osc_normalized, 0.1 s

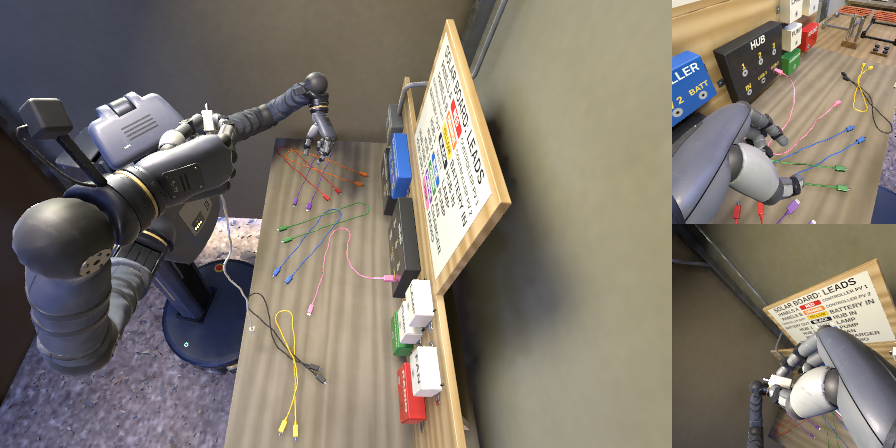R 359 -183 792, -34 90 -26, 94 34 -1, 2, tips 16 36 123, 16 60 125, 6 46 62, -10 43 56, -22 41 51. L 387 289 272, -29 -49 -82, -87 50 1, 24, tips 15 -20 125, 16 -74 126, 6 -44 74, -10 -41 66, -21 -39 60. Base. Camera 584 -521 1116, -7 56 -83, 98 20 5

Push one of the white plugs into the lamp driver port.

[0.046, 0.077, -0.013, 0.000, 0.000, 0.000, 1.00, 0.000, 0.000, 0.000, 0.000, 0.000, 0.000, 0.000, 0.000, 0.000, 0.000, 0.000, 0.000, 0.000, 0.000, 0.000, 0.000, 0.000, 0.000, 0.000, 0.000, 0.000, 0.49, 0.000, 0.000, 0.000, 0.000, 0.000, 0.000, 0.000, 0.000, 0.000, 0.000, 0.000, 0.000, 0.000, 0.000, 0.000, 0.000, 0.000, 0.000]
